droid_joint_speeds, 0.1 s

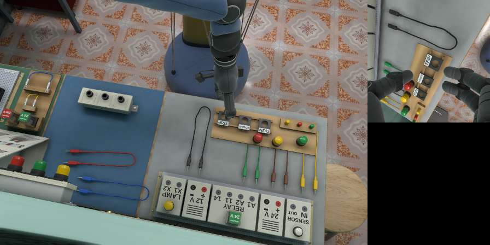R joints 114 19 -109 126 -65 -6 5, 631 58 98, 29 13 -95, -94 -17 -31, 56, tips 0 -42 168, 15 36 163, -15 37 163. Torso joints 573. Base. Camera 1008 -26 949, -34 -5 -94, -9 100 -2

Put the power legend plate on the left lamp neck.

[-0.14, -0.30, 0.09, -0.25, 0.04, -0.03, 0.78, 0.65, 0.000, -0.019, 0.025, 0.000, -0.007, -0.012, 0.000, -0.015, -0.013, 0.000, 0.000, 0.000, 0.00]
